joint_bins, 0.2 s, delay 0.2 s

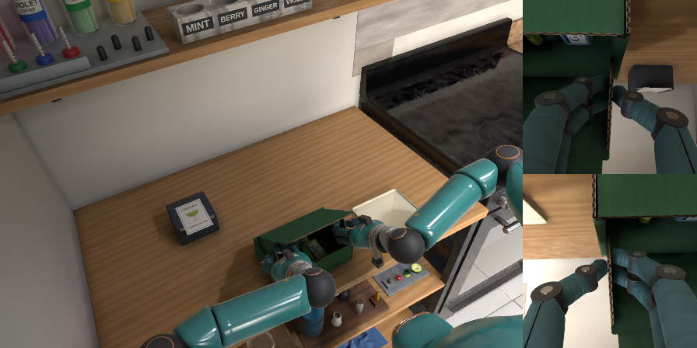R joints 89 52 -82 131 27 -92 12, 498 -96 990, 82 0 -57, -1 100 -1, 0, tips 0 -10 145, 12 8 147, -12 7 147. L joints 86 55 -79 130 26 -86 6, 513 99 993, 82 -5 -57, 7 100 2, 0, tips 0 8 145, 12 -7 147, -12 -6 146. Torso joints 474. Base. Camera -3 349 1799, 66 -31 -68, -49 -87 -8

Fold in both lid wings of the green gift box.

131 129 133 143 135 114 132 44 128 120 128 128 137 127 128 138 127 128 128 128 128 128 128 128 0 128 128 128 128 129 127 128 129 127 128 128 128 128
